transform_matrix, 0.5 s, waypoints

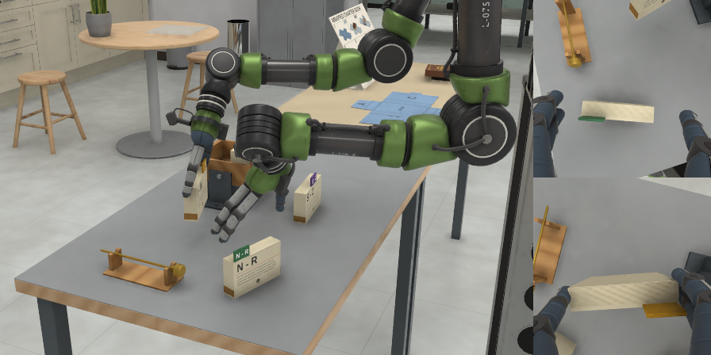R 586 24 137, 25 5 -97, 17 -99 -1, 119, tips 0 -68 146, 12 67 147, -12 69 146. L 414 186 136, 35 -21 -91, -50 -87 0, 126, tips 0 79 143, 12 -77 145, -12 -77 145. Base. Camera 99 1315 691, 23 -90 -37, -97 -25 0
right matrix: 0.952 0.172 0.255 0.586 0.164 -0.985 0.050 0.024 0.260 -0.005 -0.966 0.137; gripper: 0.119; thumb: 0.000 -0.068 0.146; index: 0.012 0.067 0.147; middle: -0.012 0.069 0.146
left matrix: 0.792 -0.499 0.351 0.414 -0.454 -0.867 -0.207 0.186 0.408 0.004 -0.913 0.136; gripper: 0.126; thumb: 0.000 0.079 0.143; index: 0.012 -0.077 0.145; middle: -0.012 -0.077 0.145
base: 0.000 0.000 0.000

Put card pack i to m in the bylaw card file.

right matrix: 0.966 -0.023 0.257 0.579 -0.023 -1.000 -0.004 -0.094 0.257 -0.002 -0.966 0.233; gripper: 0.104; thumb: 0.000 -0.047 0.149; index: 0.012 0.052 0.150; middle: -0.012 0.054 0.150
left matrix: 0.792 -0.499 0.352 0.414 -0.454 -0.867 -0.206 0.186 0.408 0.003 -0.913 0.135
